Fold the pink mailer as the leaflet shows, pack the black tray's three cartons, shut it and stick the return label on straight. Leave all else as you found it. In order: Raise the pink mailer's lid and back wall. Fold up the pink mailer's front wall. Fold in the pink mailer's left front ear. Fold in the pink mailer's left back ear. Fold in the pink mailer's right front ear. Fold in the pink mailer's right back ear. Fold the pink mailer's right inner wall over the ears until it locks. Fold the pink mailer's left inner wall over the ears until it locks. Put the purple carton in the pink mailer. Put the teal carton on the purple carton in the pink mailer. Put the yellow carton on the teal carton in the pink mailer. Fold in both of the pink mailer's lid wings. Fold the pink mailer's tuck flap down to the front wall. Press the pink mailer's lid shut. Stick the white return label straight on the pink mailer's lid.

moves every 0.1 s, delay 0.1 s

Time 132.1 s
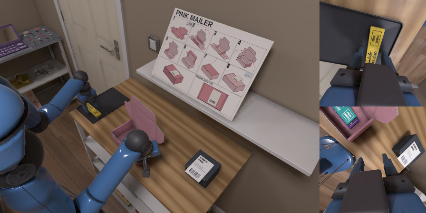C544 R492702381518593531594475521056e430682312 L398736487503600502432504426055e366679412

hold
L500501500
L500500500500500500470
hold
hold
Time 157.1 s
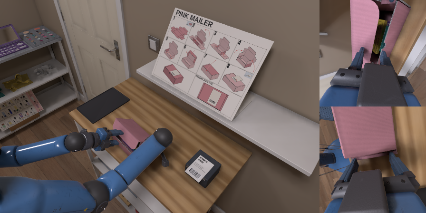C544 R485723404471590534576500566093e449668326 L450715418561558554457581461049e337681369

L500518500497500504500
L501518501497500504500
L501517501
L502516502498500503500
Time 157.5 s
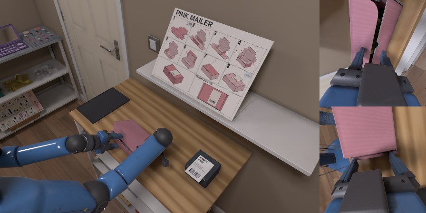C544 R485723404471590533576500566093e449668326 L449720417559561552454579459049e337682369

L503516502497500504500
L504514503
L503512503498500503503
L501509501498500503503
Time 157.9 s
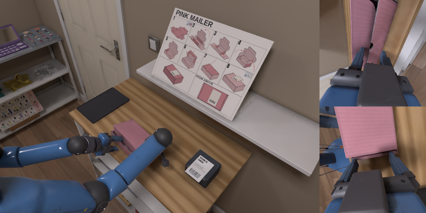C544 R485723404471590534576500565093e449668325 L449725417557564551452577457048e338682370

L499507499497500503503
L498505498497500503500
L498503498498500503500
L499503499
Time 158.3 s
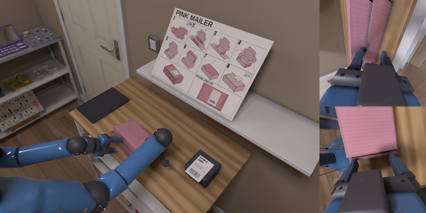C544 R485723404471590534576500565093e449668325 L447726415556567549450574455051e337682369

hold
hold
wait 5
L503502503
L503503503
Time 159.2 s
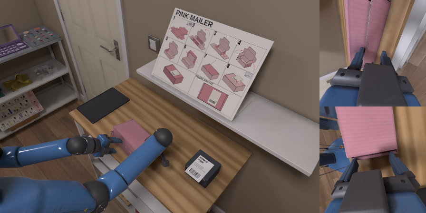C544 R485723404471590534576500566093e449668325 L447726415555568549449573455051e338682370

hold
hold
L499494499496500505500
L496485496493500509463
